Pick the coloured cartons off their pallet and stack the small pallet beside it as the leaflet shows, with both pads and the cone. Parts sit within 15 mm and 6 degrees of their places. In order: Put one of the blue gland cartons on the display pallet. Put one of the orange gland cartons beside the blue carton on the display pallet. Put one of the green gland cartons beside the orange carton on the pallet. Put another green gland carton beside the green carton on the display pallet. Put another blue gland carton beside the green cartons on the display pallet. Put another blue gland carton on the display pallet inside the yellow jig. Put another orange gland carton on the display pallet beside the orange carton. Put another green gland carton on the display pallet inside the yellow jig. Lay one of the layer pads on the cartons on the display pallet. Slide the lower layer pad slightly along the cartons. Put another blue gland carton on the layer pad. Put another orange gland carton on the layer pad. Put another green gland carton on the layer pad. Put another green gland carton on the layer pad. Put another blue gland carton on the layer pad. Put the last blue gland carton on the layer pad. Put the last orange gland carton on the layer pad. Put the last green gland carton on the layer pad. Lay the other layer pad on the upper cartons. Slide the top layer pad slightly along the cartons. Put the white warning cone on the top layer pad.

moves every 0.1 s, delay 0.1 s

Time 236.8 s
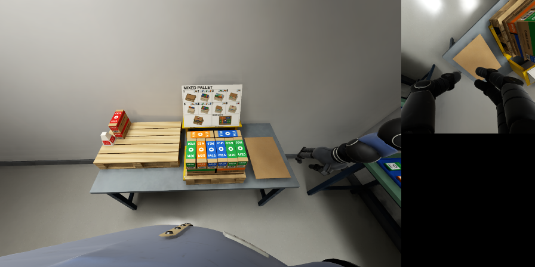C550 R625656329504594535427479565030t500473676i515525678m485525678e691548223

hold
hold
R499513499503504503500
R498528499506507506500
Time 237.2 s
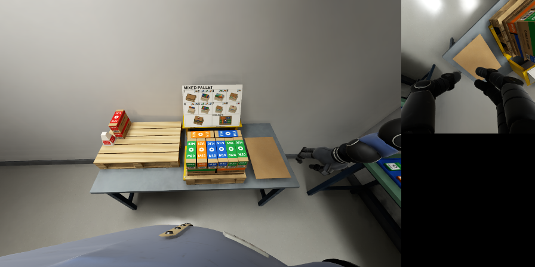C550 R625657329504594535428479566030t500473676i515525678m485525678e691548222

R498539499509509508500
R498544499511511510500
R498547499511512511500
R498546499512512511500
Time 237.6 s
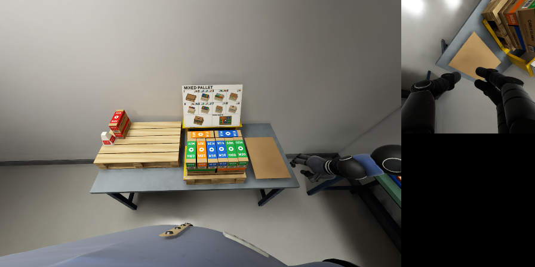C550 R624677330498588547444460573030t500473676i515525678m485526678e691556213

R498546499512512510500
R498547498512512510500e500512500
R498547498512511511500e500512511
R499547499512511511500
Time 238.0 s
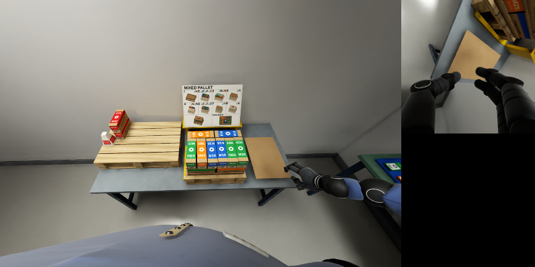C550 R623694331496581559462445574030t500473676i515525678m485526678e691560213

R498547498512511510500
R498546498512512510500
R497545499512512510500e493538540
R497544501511511509500e489544542
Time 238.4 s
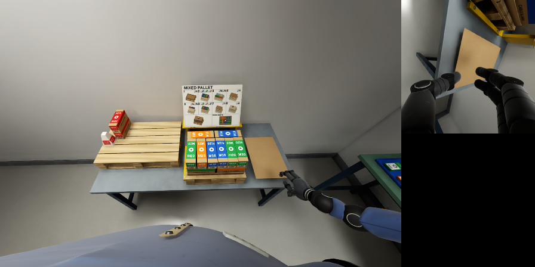C550 R623716331495569572486428568030t500473676i515525678m485526678e689573229

R497541508509509507500e487543540
R496537514506507505500e486539536
R496530520504504503500e488533524
R497522521e491528508
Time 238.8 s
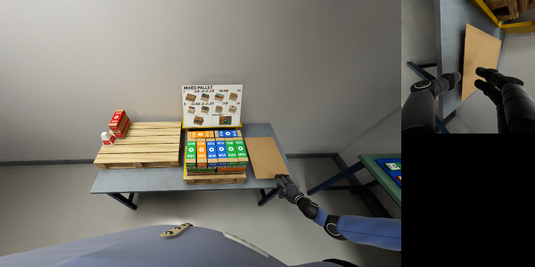C550 R622731335497562578498422562030t500473676i515525678m485526678e685586241

R498512514e495517500
R499503505e498507499
hold
hold
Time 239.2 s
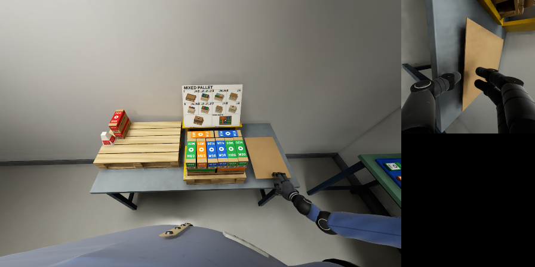C550 R622735340497561579499421561030t500473676i515525678m485526678e683594243

hold
hold
R500499500
hold
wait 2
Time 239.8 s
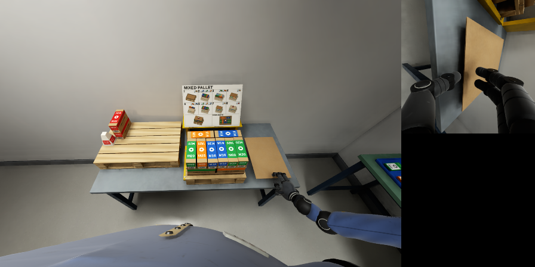C550 R623736341497562579499421561030t500473676i515525678m485526678e683594243

R500503505e498506498
R501508511e497511497
R501509513e496514496
R500507514e496514496
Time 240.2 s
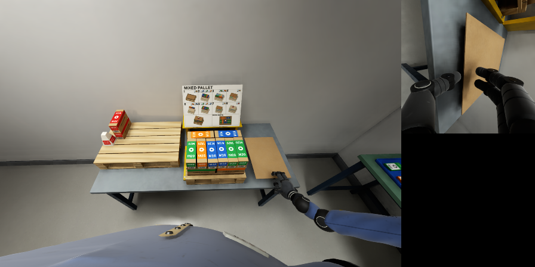C550 R623739345498561579498421561030t500473676i515525678m485526678e682597242

R499503514
R499500514
R499498509
Rt500499501
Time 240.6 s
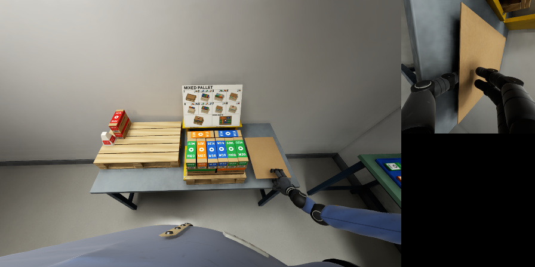C550 R623740350497561579499421561029t500474676i515525678m485526678e681600243

hold
R499499499
Rt500503500i500496500m500496500
R499497499t500505500i500495500m500495500
R499495499501500500500t500505500m500495500
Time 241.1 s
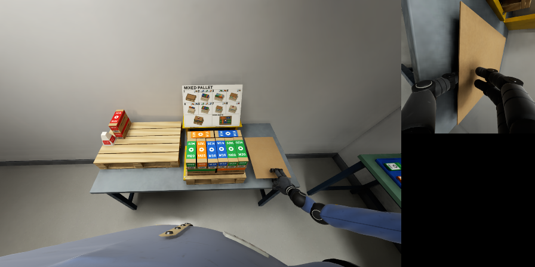C550 R623740350497562579499421562024t500476677i515523678m485523678e681599243

R499494499502500500500t500505500i500495500m500495500
R499495498t500505500i500495500m500495500
R499495498502500500500t500505500i500495500m500495500
R499494499t500505500i500495500m500495500
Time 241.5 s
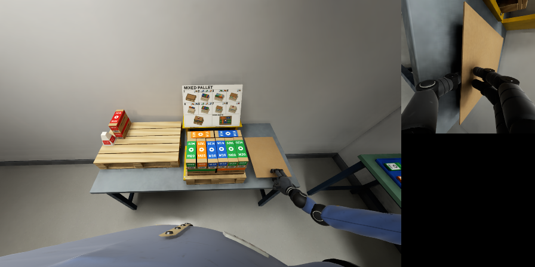C550 R623738349497560580499420560013t500482677i515517678m485517678e681599242

R499494499502500500500t500505500i500495500m500495500
R499494499t500505500i500495500m500495500
R499495498t500500499i500495500m500498500
R499495499502500500500t500505498i500496498m500496498
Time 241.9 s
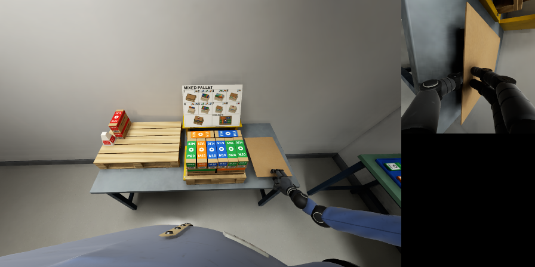C550 R623736349497558581499419558006t500485677i515514679m485514679e681599241

R499495499505500500500t500514493i500490495m500489495
R499495499508500500500t500523489i500485492m500483492
R499495498512500500500t500522489i500483492m500483492
R499494498516500500500e489526503
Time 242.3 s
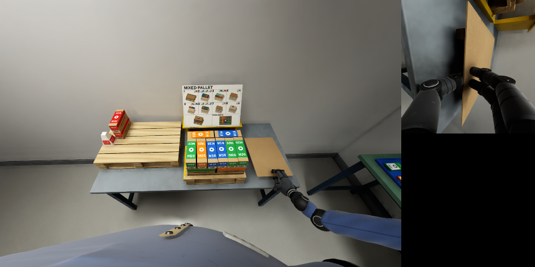C550 R623734349497549587499413549000t500489675i515512677m485512677e680603240

R499494497519500500500m500483492
R499493498520500500500
R499488498520501501500t500517491i500483492
R498481498520501501500
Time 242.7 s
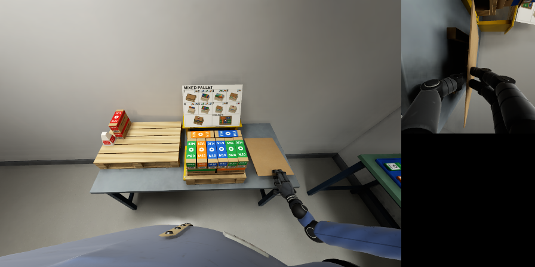C550 R624731349496525597500403525000t500492674i515512677m485512677e674616241

R498478498520501500500e483533489
R499475497520501500500e484532482
R500465490516500500500e494517470
R500453484512500500500t500514494i500482492m500482492e505499460
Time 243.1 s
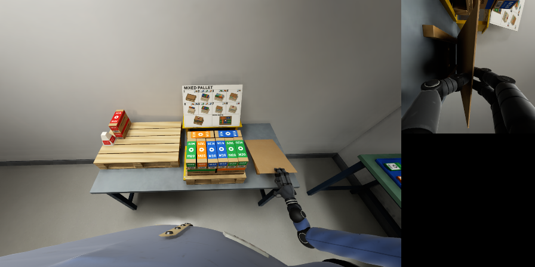C550 R623722349497502600500400502000t500493673i515512677m485512677e670625237

R501446481510499501500e510489456
R500445482510499501500e509488457
R500445482510499500500e507487458
R500445482510499500500e506486460
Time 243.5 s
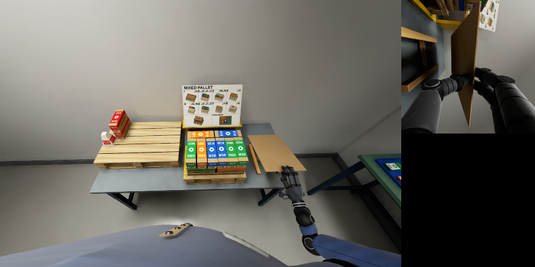C550 R624699342496489599501401489000t500493673i515512678m485512678e673621220

R500446482510498500500e505485462
R499446483510498500500e504485464
R494451484509496501500e504485472
R488460486508492501500
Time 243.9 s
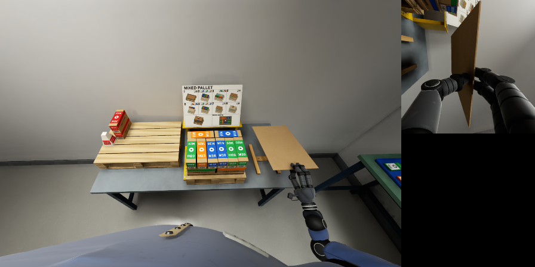C550 R624678335494478597501403478000t500493673i515512678m485512678e676614204

R485472490506487500500t500513494i500481490m500481490
R484482494503483500500
R483488496502480500500
R481489496502480500500
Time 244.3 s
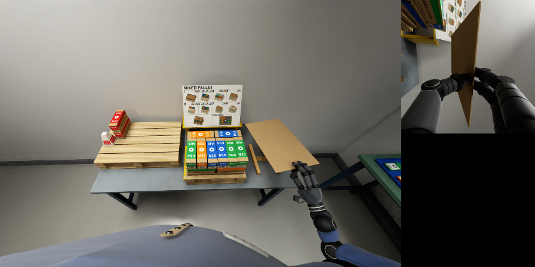C550 R616667331473472592508404473000t500493673i515512678m485512678e680603200

R480491497501480500500
R479492499501480500500
R479493502501479500500
R479494506500479500500
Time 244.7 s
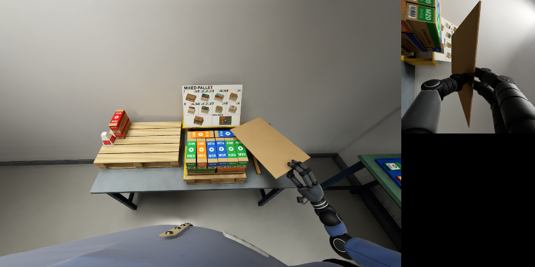C550 R607664330449470581516405475000t500493673i515512677m485512678e682599202

R479495512500480499500t500512495
R477497518500480499500
R477498522500480500500
R478499524500480500500
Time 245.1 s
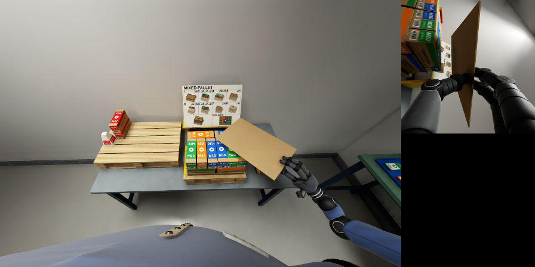C550 R598663336429470563523405480000t500493673i515512677m485512678e682601209

R479500526500480499500
R479500528500480499500
R477501533499480499500
R474503537499481498500e489518554
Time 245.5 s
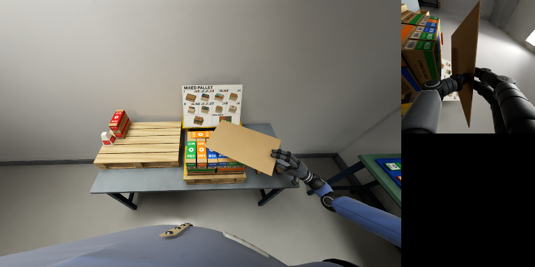C550 R589664348414470541527405487000t500493673i515512677m485512678e679609224

R473505541500481498500e486517562
R473505543500481498500
R473506544500481498500t500511496i500480490m500480490
R474506543500481498500
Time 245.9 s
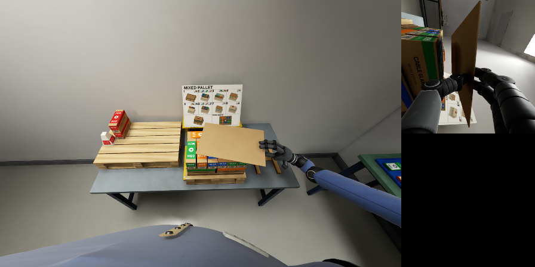C550 R580667362406471519529404494000t500493673i515512677m485512678e674615244

R477504537500484499500
R481502528500488499500
R489501514500493499500
R495499504
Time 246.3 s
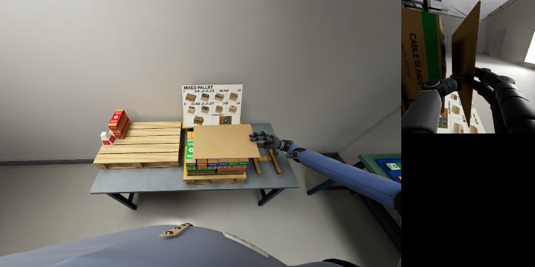C550 R571670376404472498528404500000t500492674i515511677m485511678e663619271

hold
hold
R498508500500501495500
R496516500500501490500
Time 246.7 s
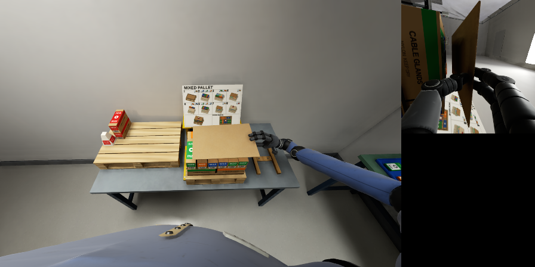C550 R571670377404473498527404500000t500492674i515511677m485511677e663619272

R497517500500501488500
R498514499500500488500
R499511499500500488500
R500509499500500490500
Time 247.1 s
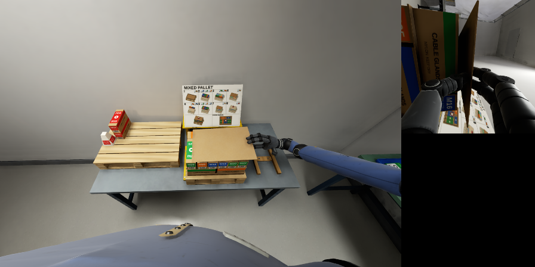C550 R570678377401490499510400500000t500492674i515511677m485511677e666606279

R500508499501500491500
R499507499501500493500
R499502500500500496500
R499500499
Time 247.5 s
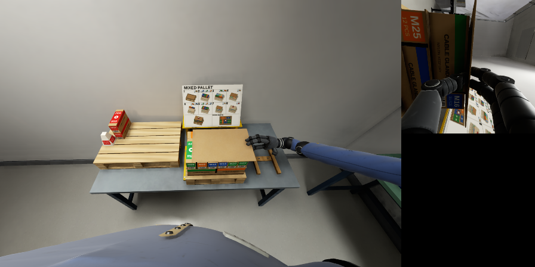C550 R571682377400499499501400500000t500491675i515511677m485510677e667600281

hold
R499499499500500499500
hold
Rt500509496i500485492m500486493
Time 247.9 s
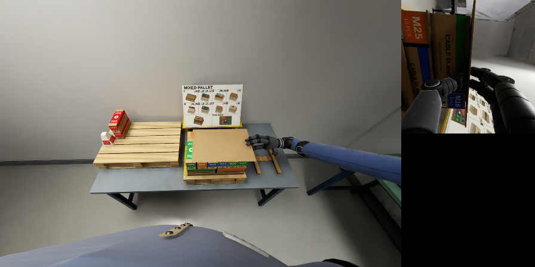C550 R571682377400500499500400500000t500491675i515510677m485511677e667599282

Rt500503499i500495498m500495498
R499499499t500499500i500501500m500501500
R499500499t500498500i500502500m500502500
Rt500497500i500503500m500503500
Rt500496500i500504500m500504500
R500499499500500499500t500486501i500512500m500512500
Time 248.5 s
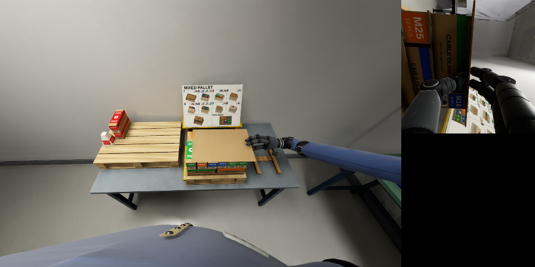C550 R571682377400500499500400500003t500488675i515513678m485513678e667599282

R509498499501499495500
R520497500501499491500t500490501
R528496501500499488500
R527497500500499488500t500498500e505464511
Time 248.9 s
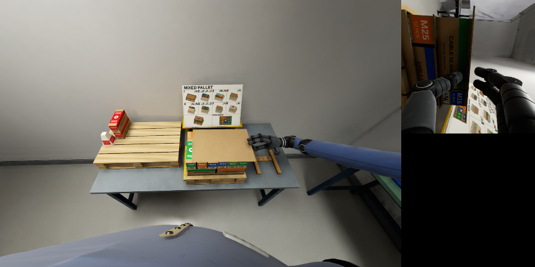C550 R575682377400506498494400499026t500475676i515524678m485524678e669593283

R517496500500499492500
Rt500499500
hold
hold
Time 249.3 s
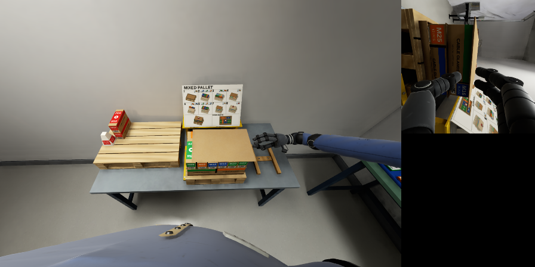C550 R583682377401517497483401500029t500473676i515525678m485525678e671582285

hold
hold
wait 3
R499505499501500494500
R499511499501500489500
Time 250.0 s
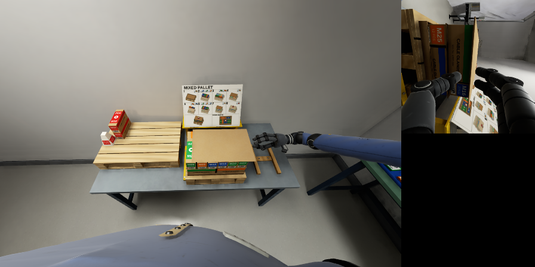C550 R583683377402520497480402500029t500473676i515525678m485525678e670580286

R499510500501500487500
R498508499500500489500
R491503499500500492500e498492506
R483500498500500495500
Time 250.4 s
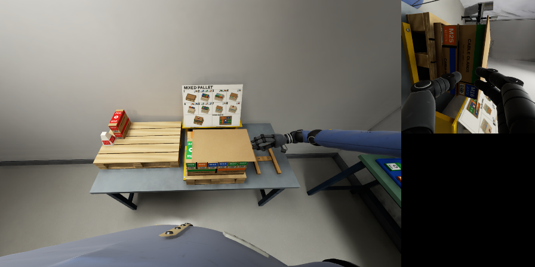C550 R583688377406533498467406499029t500473676i515525678m485525678e670573290

R479498498500500497500
R479498498500500497500
R482497499500500497500
R486497499500500497500e498501503
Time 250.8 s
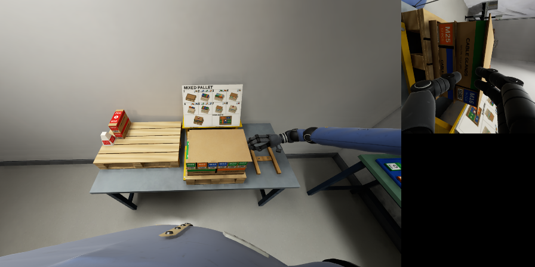C550 R575688376407537498463407499029t500473676i515525678m485525678e669571291

R492498499
hold
hold
hold
hold
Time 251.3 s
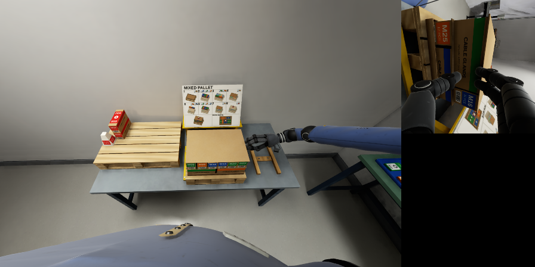C550 R572688376408539498461408499029t500473676i515525678m485525678e669571292

R504491499501500497500e503495497
R509482499501500493500e507485493
R508471500500500488500e509476490
R502463499500499485500e507467493
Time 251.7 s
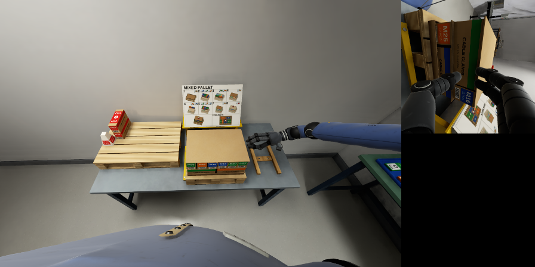C550 R575683376411545499455411499029t500473676i515525678m485525678e671567289

R498459499500499482500e504456500
R494460499500499481500e501458502
R490462500500499481500e498466504
R487464499500499482500e494467508
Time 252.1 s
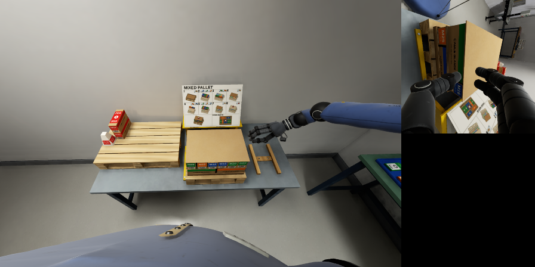C550 R574666377426568499432426498029t500473676i515525678m485525678e674548286

R484466499500499482500
R482469498500500482500
R483472499500500484500
R487479499500499488500
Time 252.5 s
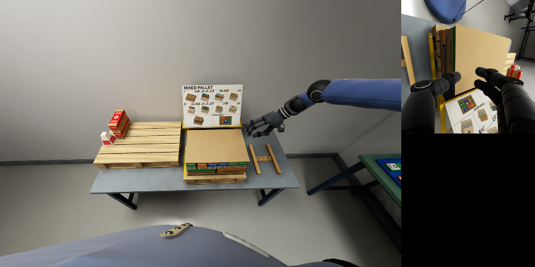C550 R569654376445583500417445498029t500473676i515525678m485525678e670534291

R492488499500499493500
hold
hold
hold
